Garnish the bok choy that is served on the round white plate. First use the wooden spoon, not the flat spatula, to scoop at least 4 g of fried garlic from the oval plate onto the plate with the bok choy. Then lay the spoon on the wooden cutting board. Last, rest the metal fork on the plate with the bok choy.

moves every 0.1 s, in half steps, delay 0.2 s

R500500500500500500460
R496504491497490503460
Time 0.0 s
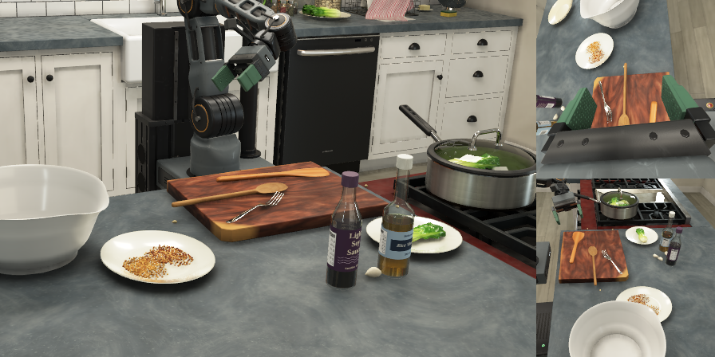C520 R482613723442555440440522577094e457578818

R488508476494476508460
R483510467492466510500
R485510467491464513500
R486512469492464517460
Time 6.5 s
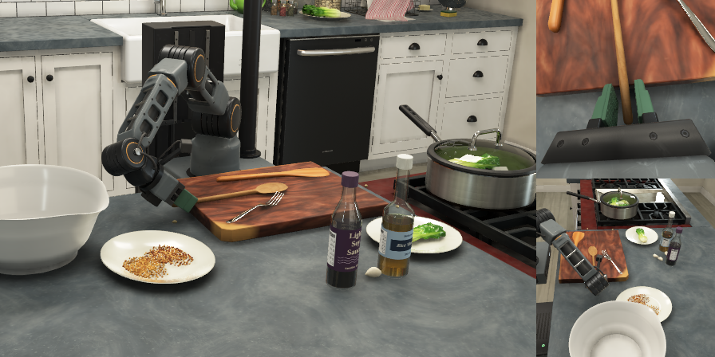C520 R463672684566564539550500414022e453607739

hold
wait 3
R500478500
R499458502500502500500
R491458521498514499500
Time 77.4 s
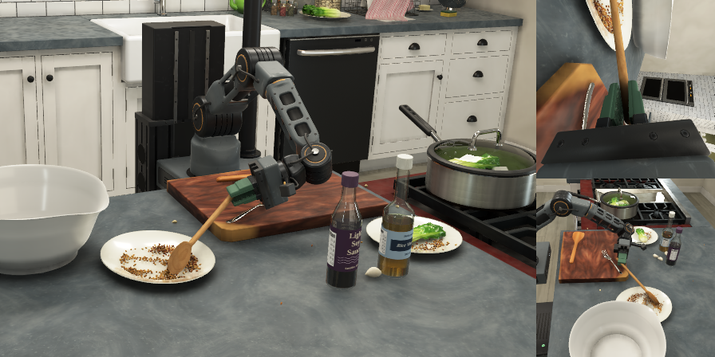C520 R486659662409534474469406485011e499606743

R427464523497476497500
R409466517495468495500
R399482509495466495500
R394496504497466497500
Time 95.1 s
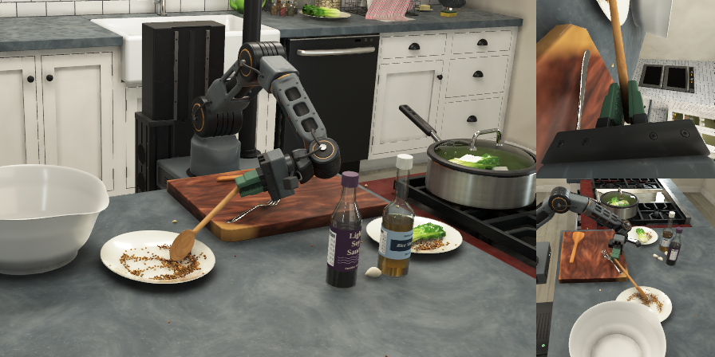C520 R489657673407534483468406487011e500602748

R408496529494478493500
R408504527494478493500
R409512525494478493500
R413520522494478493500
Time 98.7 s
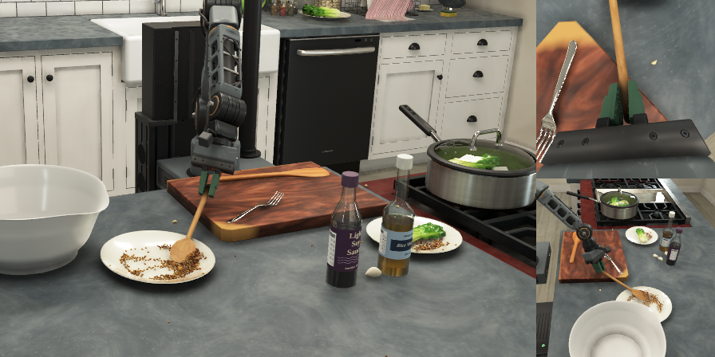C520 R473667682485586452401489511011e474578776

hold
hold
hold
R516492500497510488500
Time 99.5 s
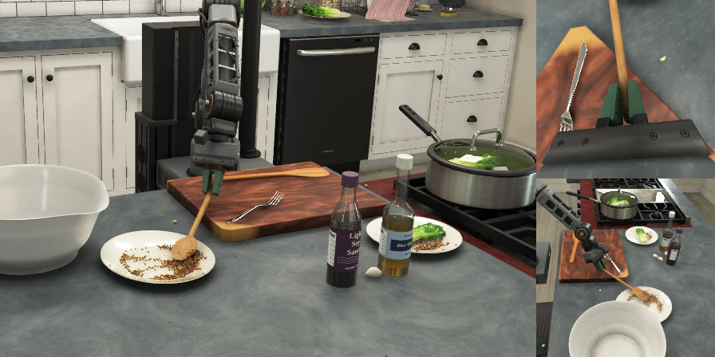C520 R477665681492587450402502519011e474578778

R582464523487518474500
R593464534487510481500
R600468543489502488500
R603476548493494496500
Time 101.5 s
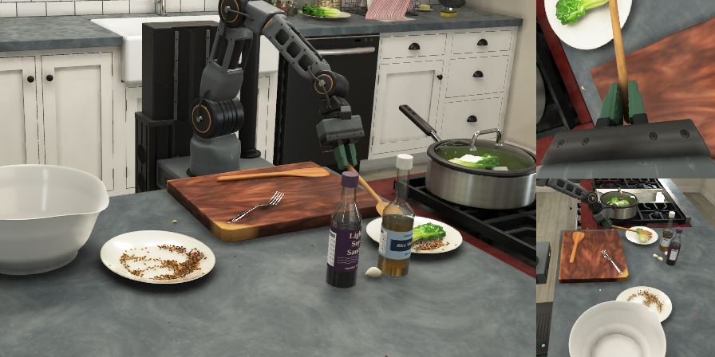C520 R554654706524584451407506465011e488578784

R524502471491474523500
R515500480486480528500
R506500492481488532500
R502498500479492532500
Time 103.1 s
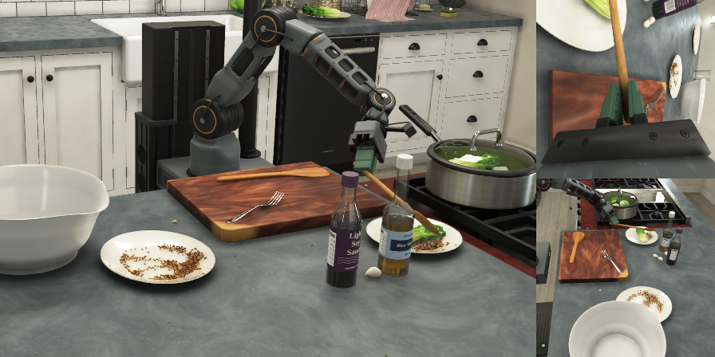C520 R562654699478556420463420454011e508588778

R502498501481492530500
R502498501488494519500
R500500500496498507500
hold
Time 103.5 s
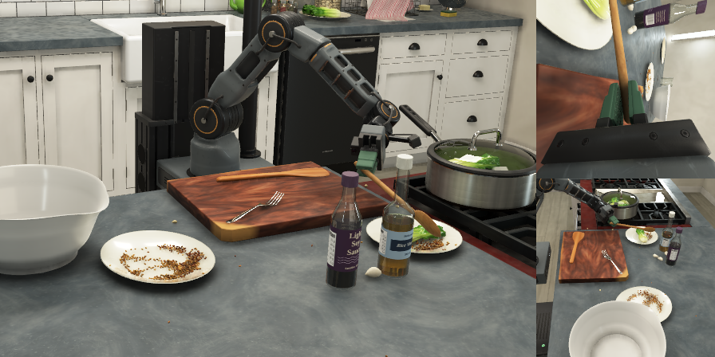C520 R562654699473538412486408464011e513590778

hold
R466488503498498500500
R431478503
R401472500497498503500
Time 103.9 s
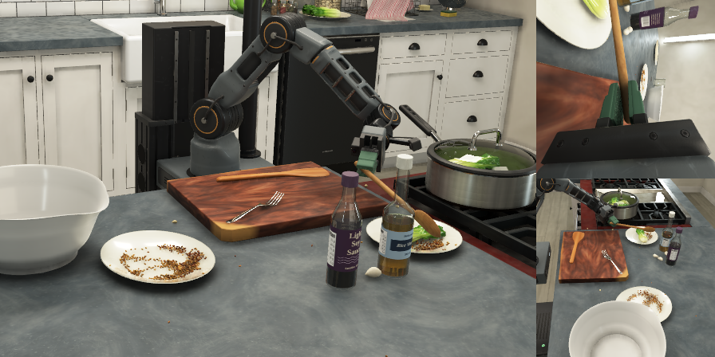C520 R562654699472536411490407466011e513591777

R392476496
R386482492497502503500
R383486486
R384492482498504500500
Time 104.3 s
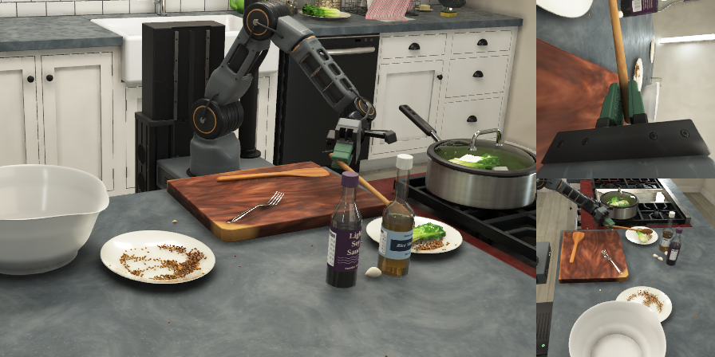C520 R544649699473534410492406467011e501583781

R384494480498504499500
R383498478496506499500
R384500476498506499500
R386502473498508499500
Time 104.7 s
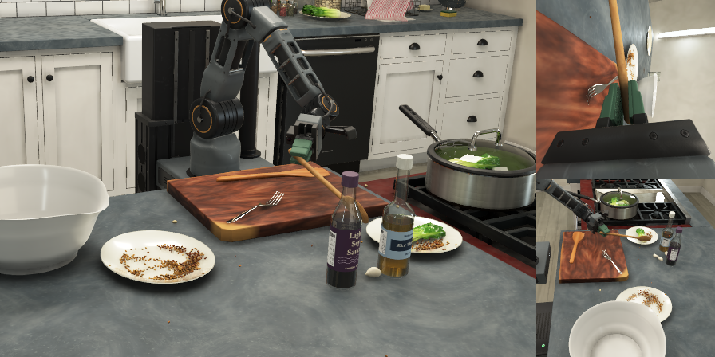C520 R520647696472532410491405469011e487578785

R385502471499510496500
R387504469499512496500
R386504467499512496500
R388504464500510498500
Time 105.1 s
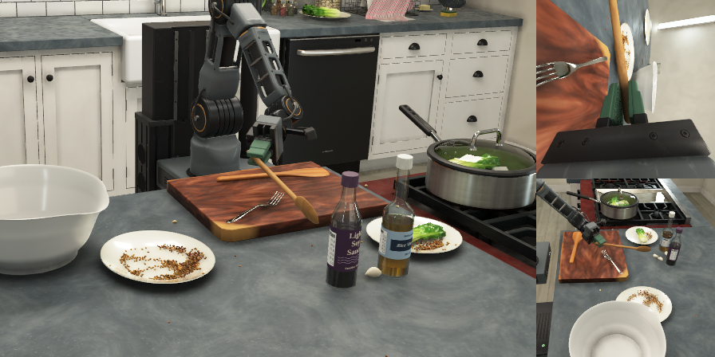C520 R496648690468531411489405471011e479576788

R387504462500510498500
R389504460499512496500
R388506458501512496500
R390506456501512498500
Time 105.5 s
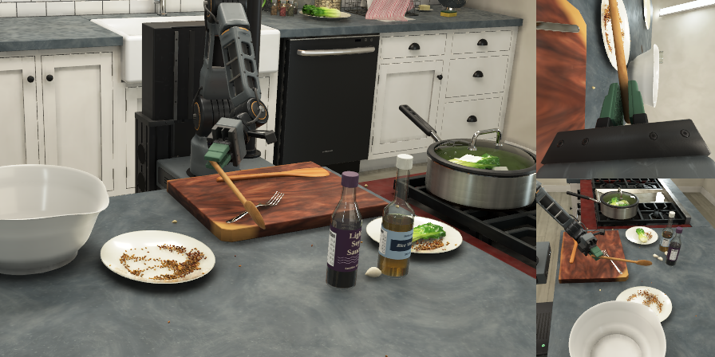C520 R473648683462532413485405472011e475576787

R390506456500512498500
R394508455500510498500
R396510454501510498500
R402514455502508500500
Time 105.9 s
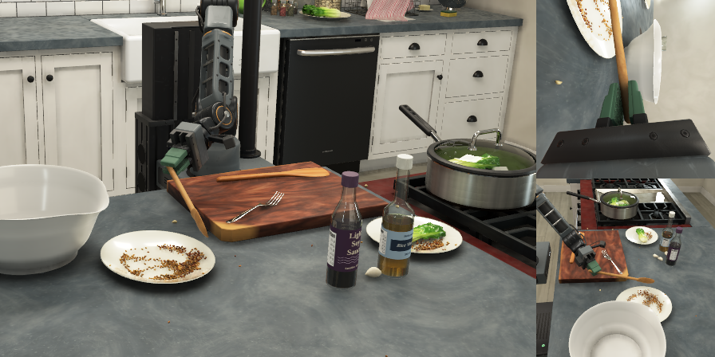C520 R450650674455533417480406473011e472578779

R411518459502508500500
R430526466502508500500
R446530473502508500500
R466534480502504500500
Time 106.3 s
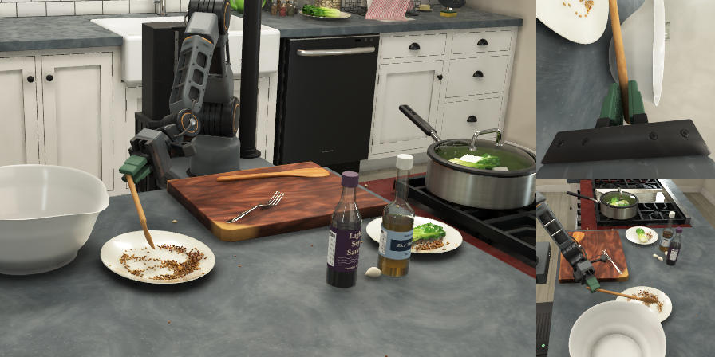C520 R429653666451535420478406473011e466581769

R483532488504502499500
R495520495
hold
R500502500
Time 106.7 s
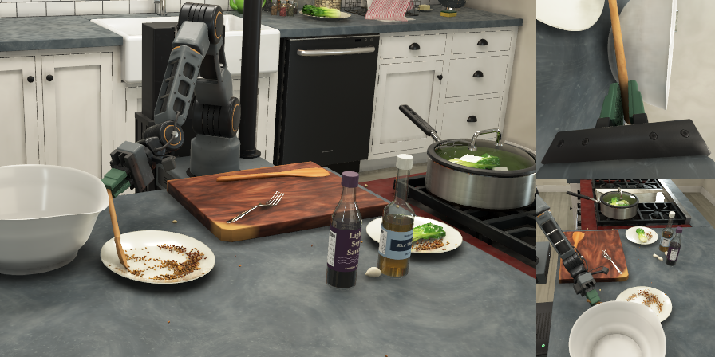C520 R421659662448537423476407471011e462585762

hold
hold
hold
R524504506
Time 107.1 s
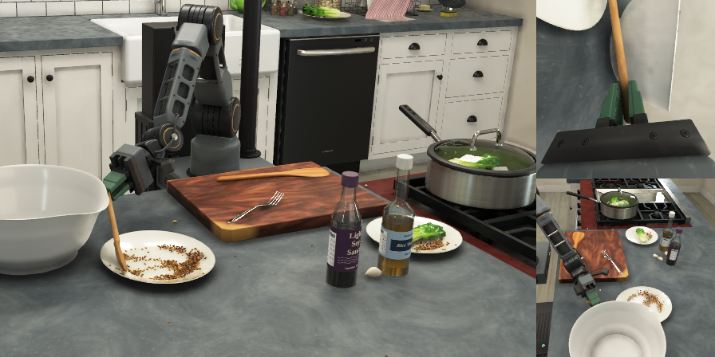C520 R421660661448537423476407471011e462586761

R549506512
R562502517
R559500522
R558500525
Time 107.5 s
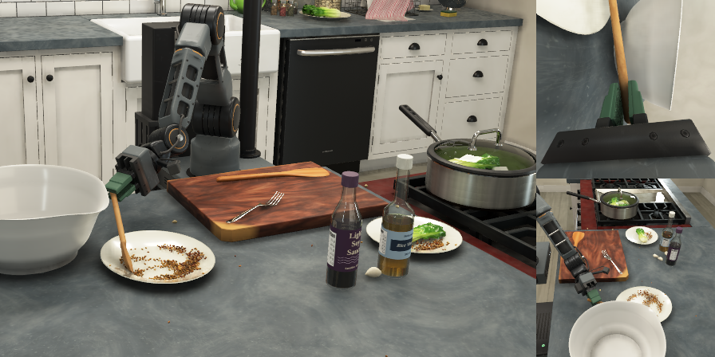C520 R426661663448537423476407471011e464585762

R560498524
R559500522
R555496521
R534474520499496502500
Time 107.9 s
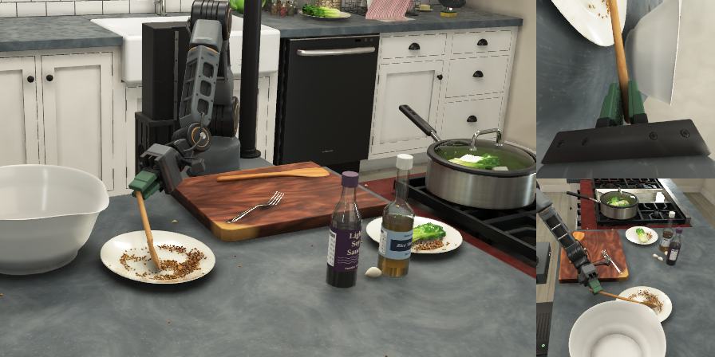C520 R438661667448537423476407471011e469583765

R515450519499492504500
R510456532498488507500
R520480545497484511500
R522508546495484512500
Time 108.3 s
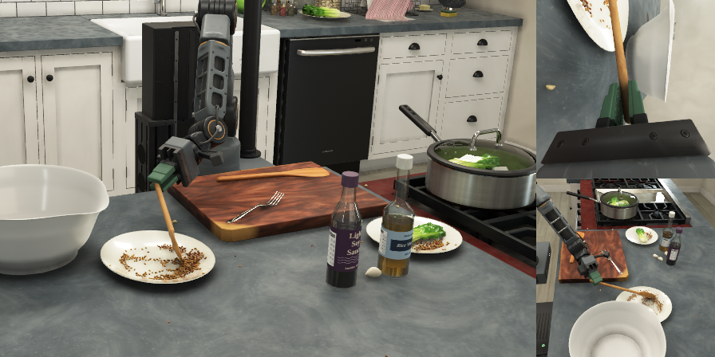C520 R446656672450536422479407470011e471580772

R515524533496486507500
R494528508497492505500
R474524486
R465520474
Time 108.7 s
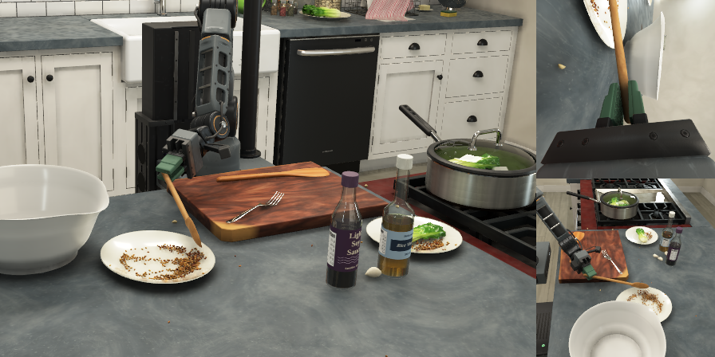C520 R450656680456531416488405471011e472578779

R469512477500504498500
R500488494501514498500
R534468512501526498500
R555464521501534498500
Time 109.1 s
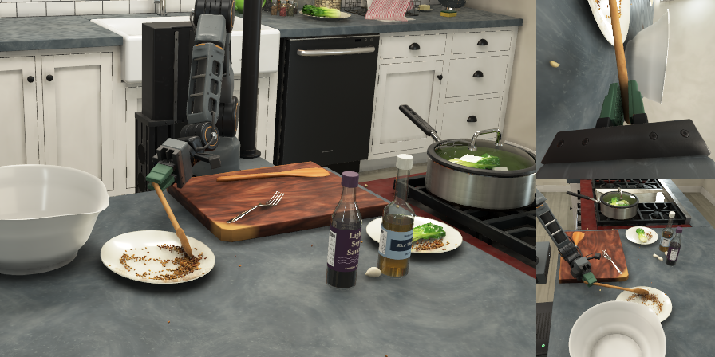C520 R444660677456530415489405472011e470580772

R554476519503536497500
R553486513503538495500
R554492511503538495500
R553494507501536496500
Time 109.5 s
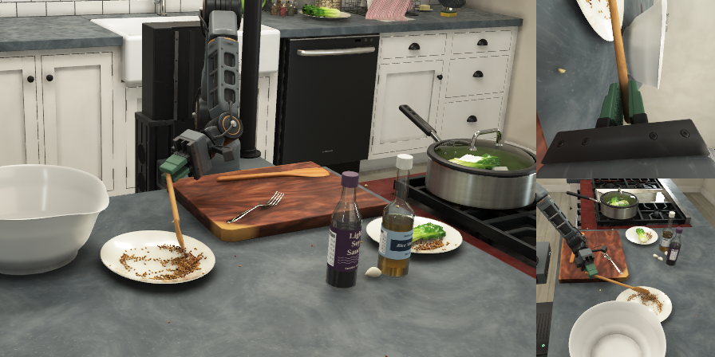C520 R452654680440533427481406473011e475579776

R552496503501536496500
R551496499501536496500
R550498495501536496500
R547498490501536496500
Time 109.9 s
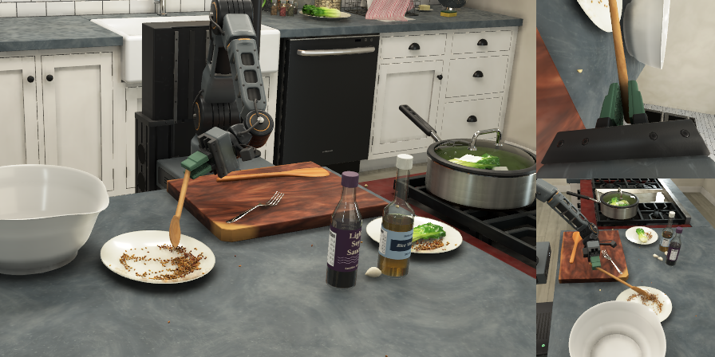C520 R463653682424536446471407478011e481581770

R546500486501538496500
R545506482499538496500
R544516479499536496500
R542530477499532496500
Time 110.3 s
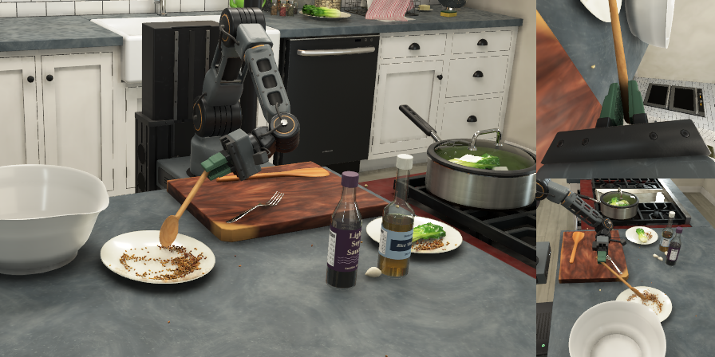C520 R473652680414540469463408486011e488587761

R538540478499528496500
R525530485498516499500
hold
R500502500500500498500
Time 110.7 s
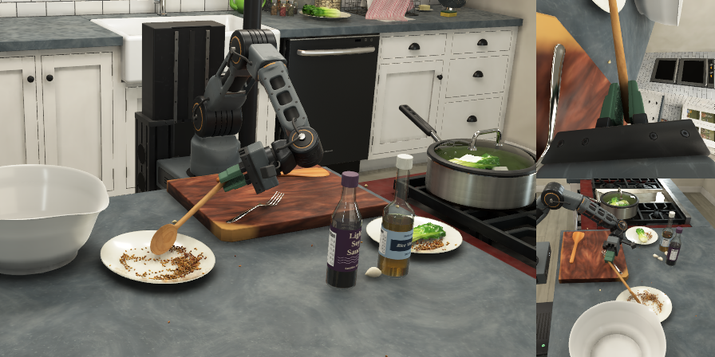C520 R482658676410543490457410496011e495599749

R498500500501500498500
hold
hold
hold
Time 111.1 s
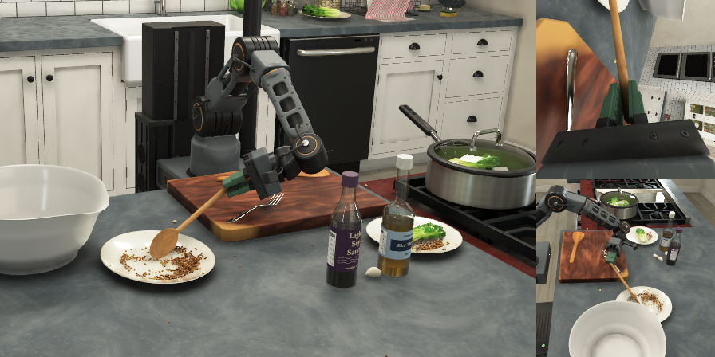C520 R484659675410543492457410498011e496601747

R521498486
R545498472502502500500
R557498465
R551500466500500498500
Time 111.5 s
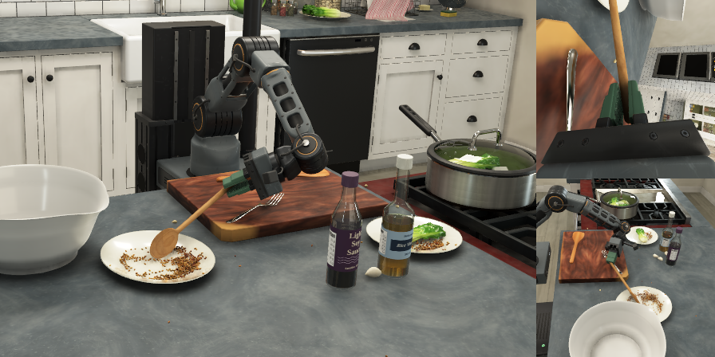C520 R485659674410543492457410498011e497602746

R532502480493504487500
R512506491483508475500
R502508500480510468500
R500508500479510466500
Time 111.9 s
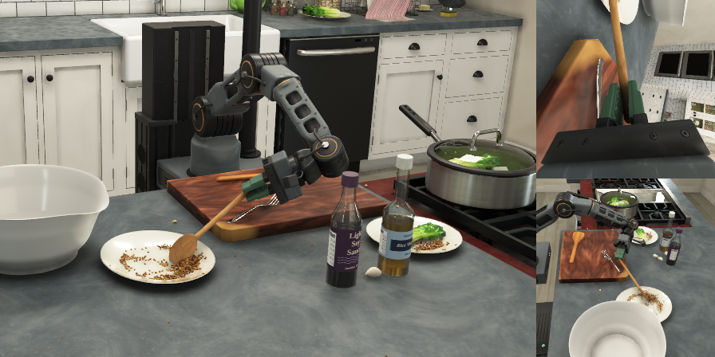C520 R495659668411546494454411500011e502610742

R504510499480510468500
R504510499480510468500
R504510499479510466500
R504508499481510466500
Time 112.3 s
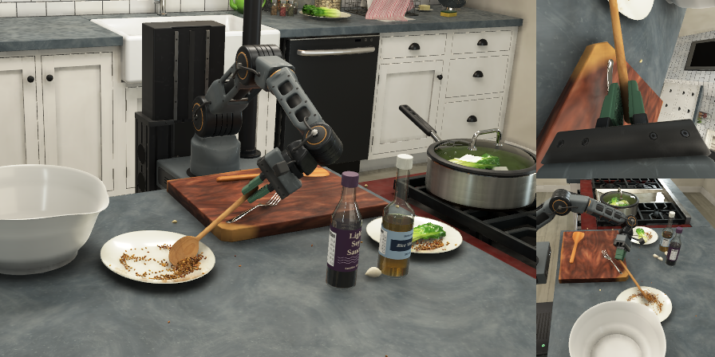C520 R495661668423563491437425518011e499605744

R504508499481510466500
R505508497481510468500
R505508497481510466500
R505508497481510466500
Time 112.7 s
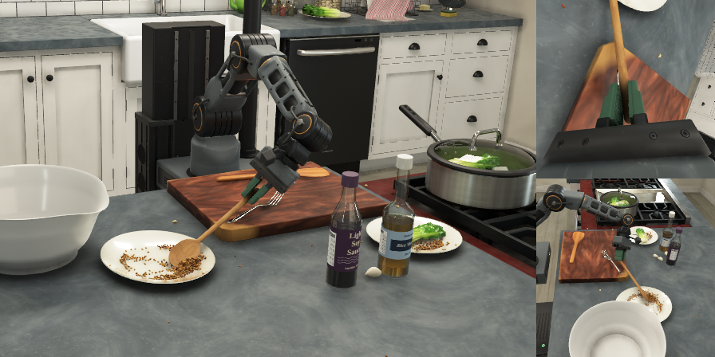C520 R496662667438577485423445534011e495599748

R508506498481510466500
R508504498481510468500
R507502496481512468500
R507502496482510469500
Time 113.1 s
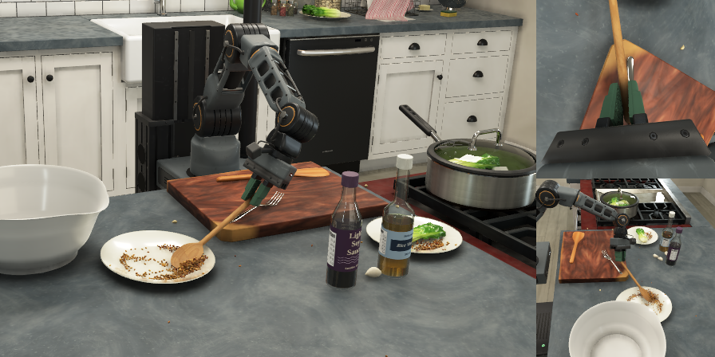C520 R498664667456587476416470546011e490593753

R505502497489506480500
R502500500
hold
hold
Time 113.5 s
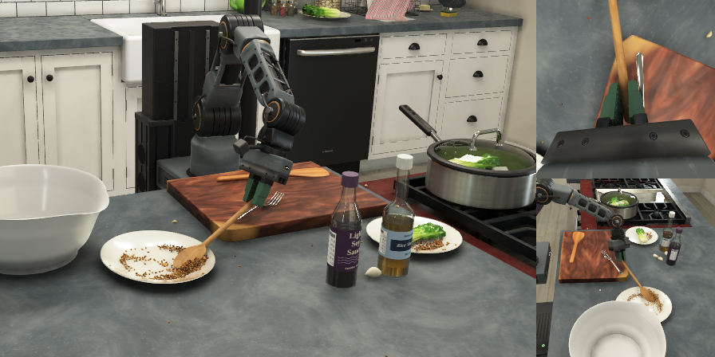C520 R499664666472590467416493554011e487590756

R502490501491504488500
R509480504481508476500
R517470512476508471500
R530468521475506473500
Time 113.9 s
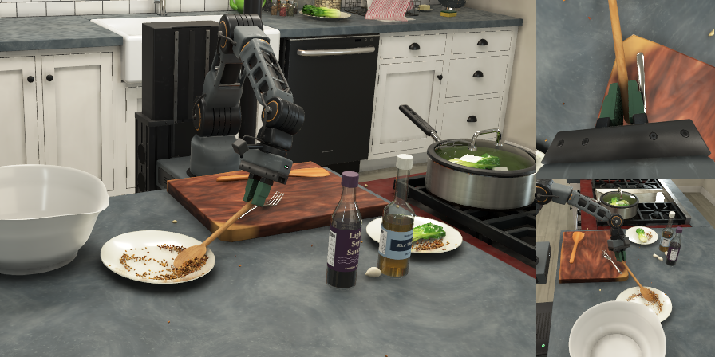C520 R499664666474590466416497555011e486589758

R551466539474502478500
R568466555477496483500
R579472567483488492500
R580480571489482499500
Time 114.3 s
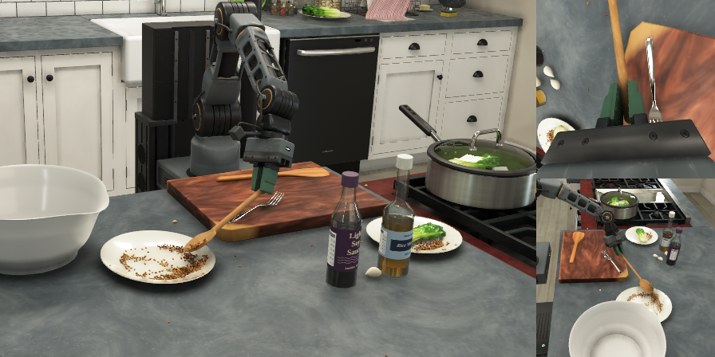C520 R505657670489586451421523557011e483582768

R578486571493474504500
R572492571495470505500
R564498564497466505500
R558500559500462506500
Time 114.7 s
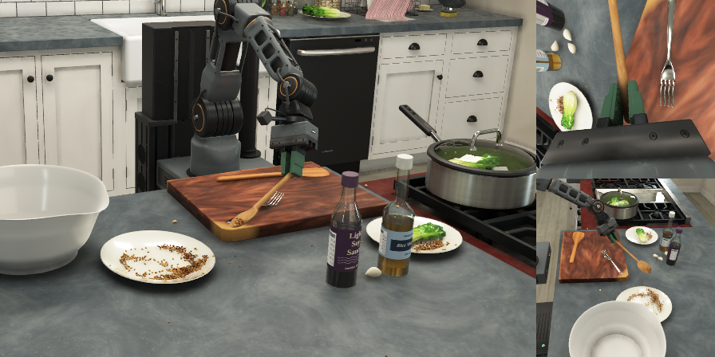C520 R520653683497582442417530547011e483578780

R554502552500462506500
R555504546500462506500
R556508542502462508500
R559506539502462510500
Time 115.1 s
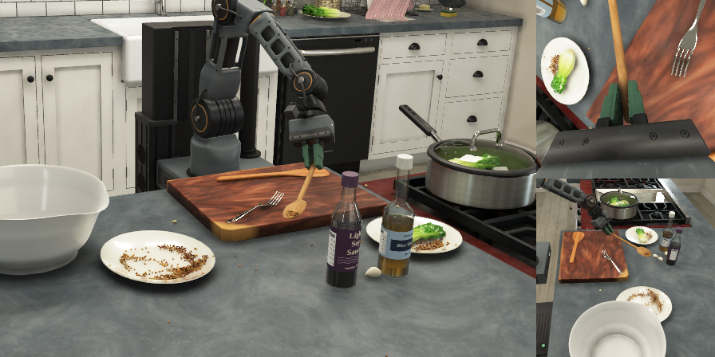C520 R534652698510580441406527520011e482577787

R562504532501464514500
R560504524502466516500
R556506517501468520500
R550504508500470523500
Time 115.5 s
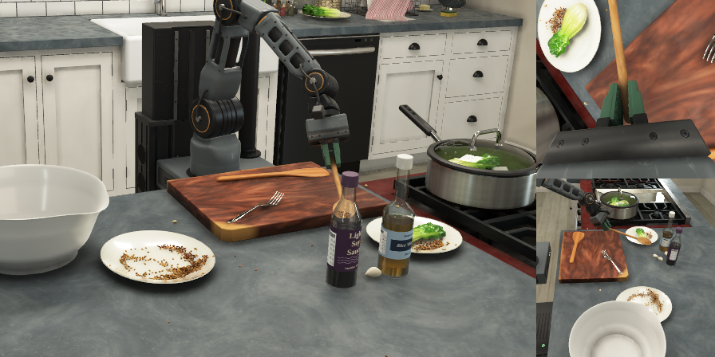C520 R546654706519582446402519495011e484577787

R544504501498472525500
R538504496499474527500
R531504492497476528500
R527502491496480526500
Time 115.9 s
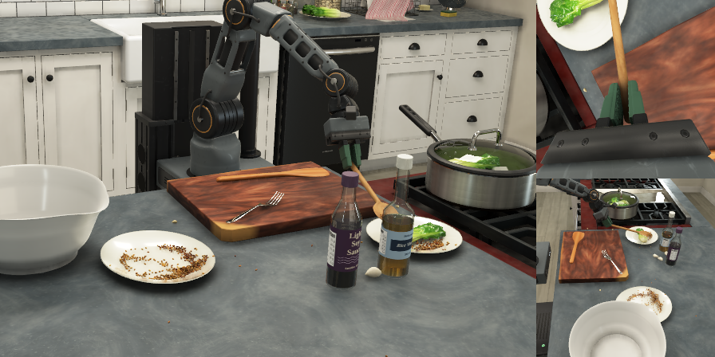C520 R556654708517585450403506476011e491579783

R517500494491484529500
R507500496488488534500
R502498500487492536500
R500498498487492536500
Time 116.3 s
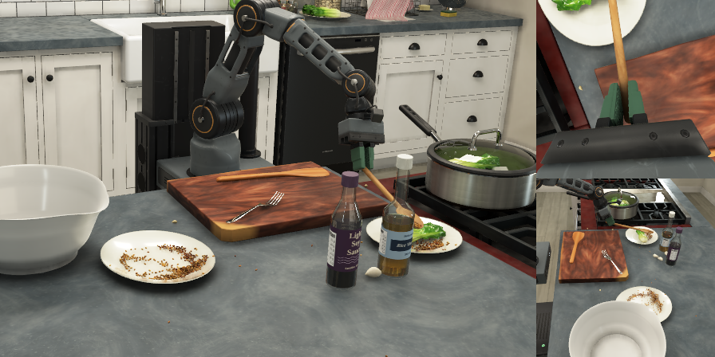C520 R563655706506586450410483460011e497582780

R500498498485492537500
R500500500485490537500
R500500500487490536500
R502498500487490536500
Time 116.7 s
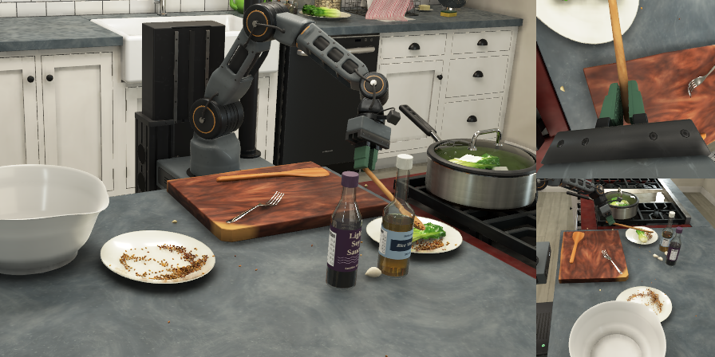C520 R563655706487580442421456457011e504585779

R502498500487492536500
R502498500485492537500
R500498498485490537500
R500498500487490536500
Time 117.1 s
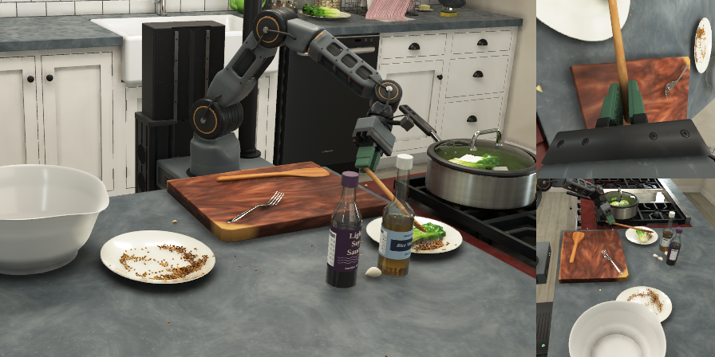C520 R563655706472568433438433458011e510588778

R502496500486490534500
R502496500486490534500
R502498500487490536500
R502498500486492534500
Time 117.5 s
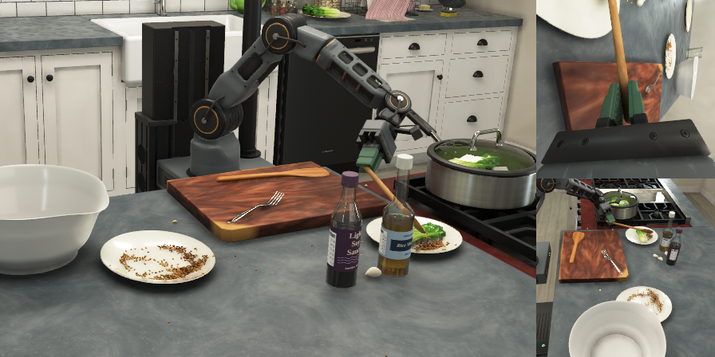C520 R563654706461552424461416462011e515592778

R502500500491496523500
hold
hold
hold
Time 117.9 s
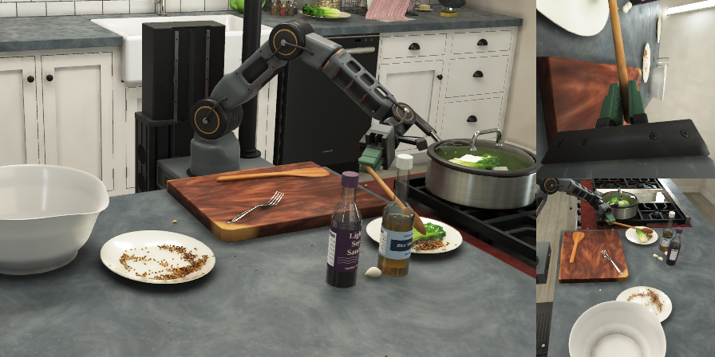C520 R564654706455536418483407468011e519595778

R476484504500502502500
R452470508501506504500
R427460506501510506500
R416460501500516508500
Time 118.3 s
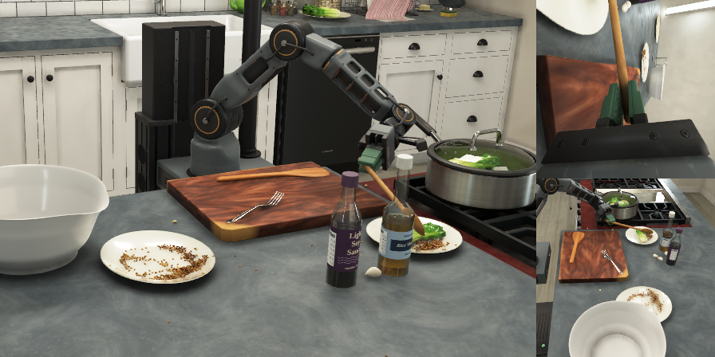C520 R562653706454535419484407468011e518594778

R409464492501522510500
R411470483502526510500
R416478472502528510500
R423484464502530510500
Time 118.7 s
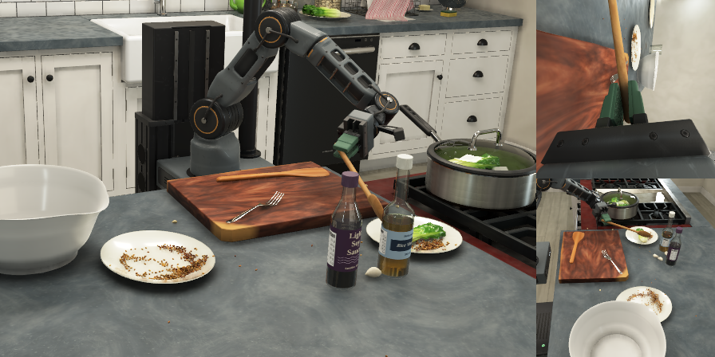C520 R546645706444533424486406469011e509587779

R429490456502532508500
R433494449504532507500
R437498438501534506500
R441500430500534502500
